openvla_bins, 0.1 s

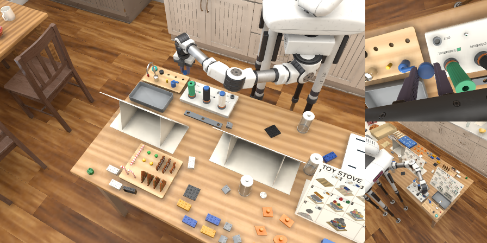R 16 -290 1716, 7 56 83, 88 35 -31, 28. Base. Camera 2249, -8 -56 -82

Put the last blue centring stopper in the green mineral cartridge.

132 133 112 128 128 128 2 128 128 128
